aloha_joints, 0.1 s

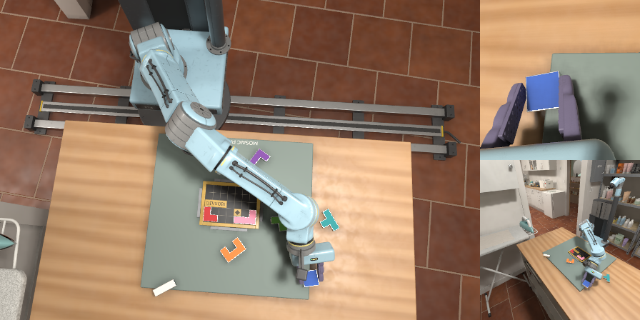R joints -26 57 42 55 -106 57 -120, 707 483 39, 82 18 -55, 21 -98 0, 38. Torso joints 323. Base. Camera 633 323 1028, -22 -2 -98, -8 100 -1
[-0.452, 1.000, 0.736, 0.964, -1.852, 0.993, -2.095, 0.52, 0.323, 0.000, 0.000, 0.000]

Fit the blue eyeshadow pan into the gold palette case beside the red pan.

[-0.413, 0.944, 0.768, 1.043, -1.871, 1.026, -2.076, 0.38, 0.323, 0.000, 0.000, 0.000]
